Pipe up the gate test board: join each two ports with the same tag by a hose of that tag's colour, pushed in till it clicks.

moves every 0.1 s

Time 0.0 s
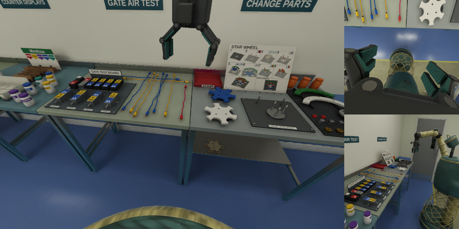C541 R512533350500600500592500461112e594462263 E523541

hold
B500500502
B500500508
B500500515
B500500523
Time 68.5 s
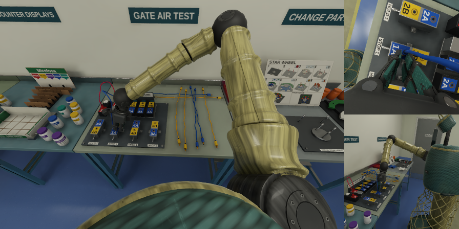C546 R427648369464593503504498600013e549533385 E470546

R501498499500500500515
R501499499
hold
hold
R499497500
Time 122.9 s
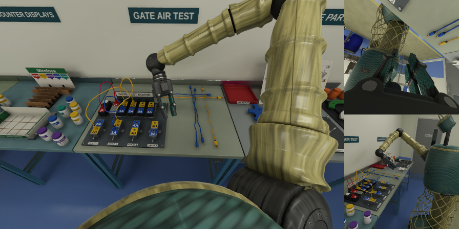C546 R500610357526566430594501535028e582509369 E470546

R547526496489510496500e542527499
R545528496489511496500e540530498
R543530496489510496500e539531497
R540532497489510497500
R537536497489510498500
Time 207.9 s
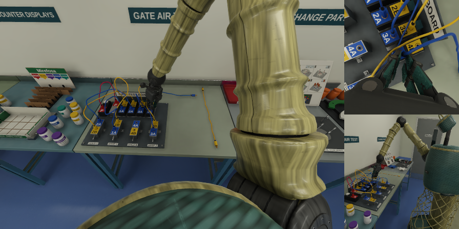C546 R469639405478595520567499574015e534482354 E470546

hold
hold
R498504499
R497509499
R498509499
R499506500
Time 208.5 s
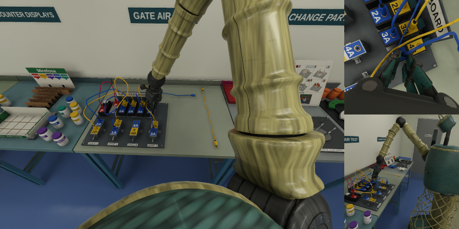C546 R469642405478595520567500574015e530483355 E470546

R500506499
R500507499
R499508500
R500509500
R500508501
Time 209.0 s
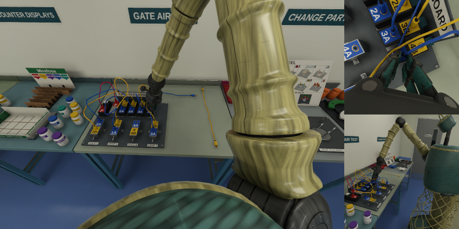C546 R469645405478595521567499574015e527484356 E470546

hold
hold
R500511500
R500515500
R500519500
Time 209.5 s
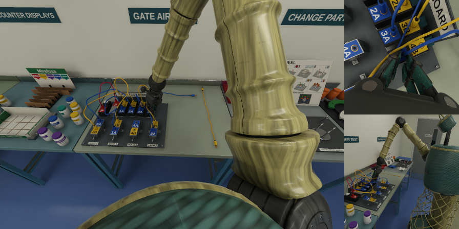C546 R469645405476595522567500574015e524485356 E470546

R500522500
R501519500
hold
hold
R501510500
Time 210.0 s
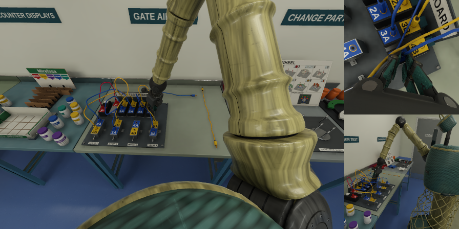C546 R469647406475594523567499574015e521485356 E470546

R500503500
R500499500
R500497500
R500497500
hold
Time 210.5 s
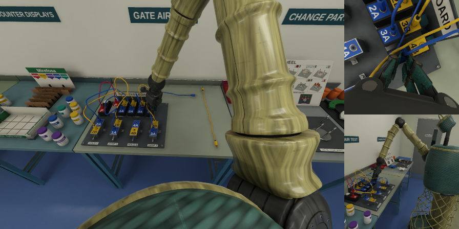C546 R469646405478595520567499575015e526485356 E470546

hold
R501498500500500500513
R501499500
hold
R500500499
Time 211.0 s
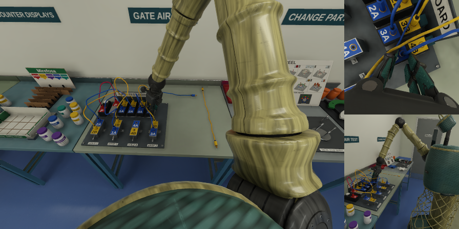C546 R469646405478596520567500575028e527485356 E470546

R499497499
R499492500
R500484501498499498500
R501476502496497495500
R505467505493495491500
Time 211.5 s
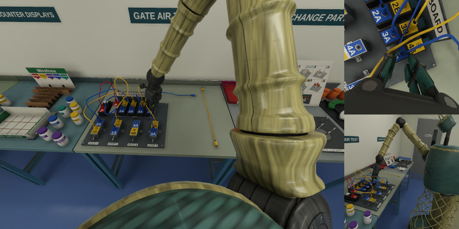C546 R469639406481597517565499576028e537484357 E470546

R508459508491494489500
R514458513490493488500
R520462517489493486500e526508506
R525469522489493485500e513509507
R530476525490492485500e503509507
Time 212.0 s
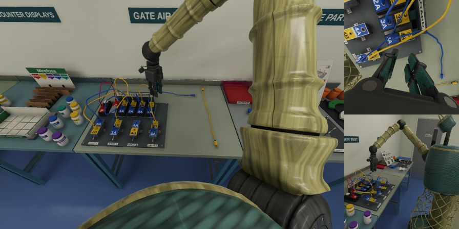C546 R478618414504600498555500584028e554487359 E470546

R533484527491492485500e495510509
R536490528491493484500e489511510
R537496529492493484500e484513512
R538502530493492483500e481516513
R539506530493492483500
